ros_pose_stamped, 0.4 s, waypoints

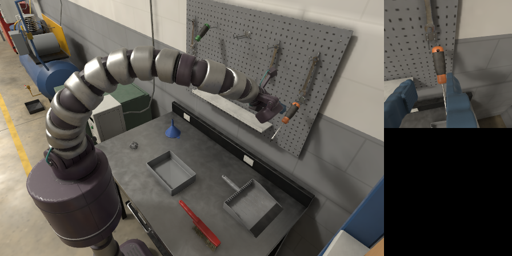R 717 -429 601, 82 -18 -54, -11 -98 16, 55. Camera -38 -758 1083, 52 59 -62, 76 -65 2
pose: {position: {x: 0.7171, y: -0.4294, z: 0.6009}, orientation: {x: 0.877, y: -0.011, z: 0.470, w: 0.099}}
gripper: {position: 0.0553}

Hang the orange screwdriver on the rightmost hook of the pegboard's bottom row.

finished: true
